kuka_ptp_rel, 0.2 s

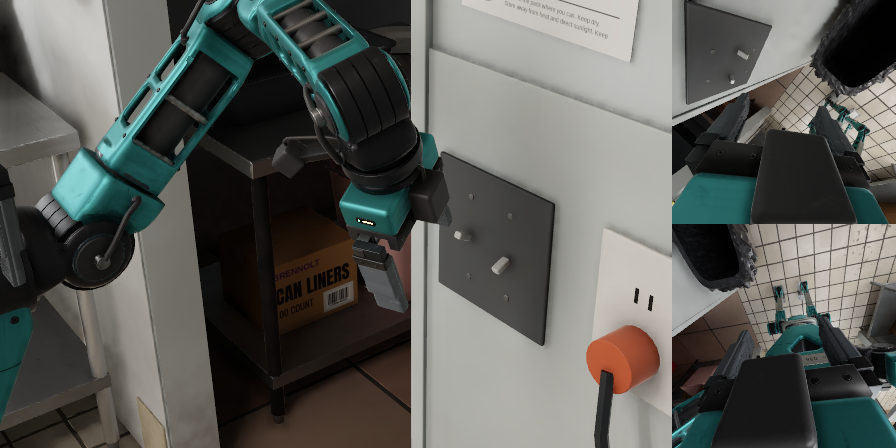R joints 151 5 -98 81 -30 98 -104, 280 44 1294, 0 0 -100, 0 -100 0, 94. L joints -6 137 14 99 -63 103 -141, 345 443 1209, -17 39 -91, 37 -82 -43, 94. Torso joints 210. Camera 960 -57 1661, -73 49 -47, 57 82 -4

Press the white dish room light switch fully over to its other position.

R: PTP_REL {A1 0.02, A2 0.08, A3 0.01, A4 0.09, A5 0.00, A6 -0.02, A7 0.01}
L: PTP_REL {A1 -0.19, A2 0.26, A3 0.26, A4 -0.22, A5 0.22, A6 0.10, A7 0.03}
